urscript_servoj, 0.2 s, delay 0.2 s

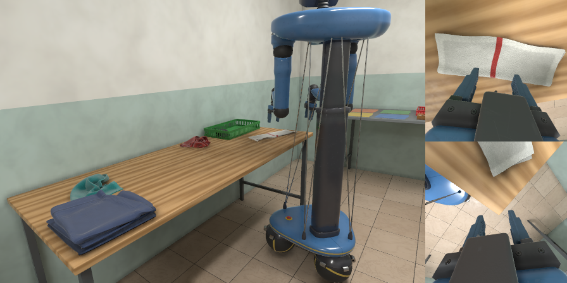R joints -9 -8 124 1 -106 -81, 399 -164 131, 16 4 -99, 99 0 16, 50. L joints -19 -1 116 -5 -110 31, 421 122 126, 10 6 -99, 25 -97 -3, 70. Torso joints 749. Base. Camera -1434 937 505, 95 -17 -26, -19 -98 -5
servoj([-0.1508, -0.1454, 2.1605, 0.0165, -1.8519, -1.4132]) # right
rq_move(120) # right
servoj([-0.3235, -0.0174, 2.0178, -0.0942, -1.9179, 0.5355]) # left
rq_move(65) # left
set_torso([0.749])
set_base([0.000, 0.000, 0.0000])

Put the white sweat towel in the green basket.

servoj([-0.1260, -0.1359, 2.1528, 0.0203, -1.8618, -1.4322]) # right
servoj([-0.3229, 0.0032, 1.9983, -0.0714, -1.9184, 0.5978]) # left
